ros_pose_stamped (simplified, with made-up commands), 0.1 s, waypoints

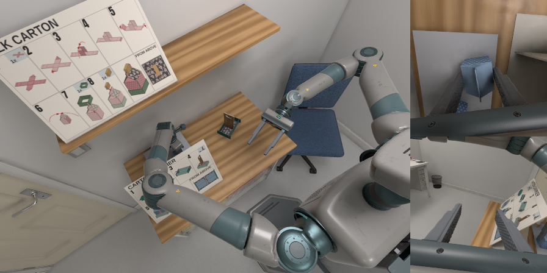R 401 47 309, -25 93 -27, 97 26 0, 70. L 719 332 66, 0 0 -100, -98 -18 0, 59. Base. Camera 182 366 1100, 44 -18 -88, -56 -82 -11
right_pose: {position: {x: 0.4006, y: 0.0475, z: 0.3090}, orientation: {x: -0.485, y: -0.632, z: -0.368, w: 0.479}}
right_gripper: {position: 0.0701}
left_pose: {position: {x: 0.7194, y: 0.3318, z: 0.0658}, orientation: {x: 0.768, y: -0.640, z: -0.001, w: 0.002}}
left_gripper: {position: 0.0594}
base: {forward: 0.0000, left: 0.0000, turn_left: 0.000}

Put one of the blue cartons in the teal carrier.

right_pose: {position: {x: 0.4010, y: 0.0478, z: 0.3089}, orientation: {x: -0.487, y: -0.634, z: -0.366, w: 0.476}}
left_pose: {position: {x: 0.7205, y: 0.3316, z: 0.0656}, orientation: {x: 0.770, y: -0.639, z: 0.000, w: -0.001}}
left_gripper: {position: 0.0539}
base: {forward: -0.0004, left: 0.0007, turn_left: 0.000}
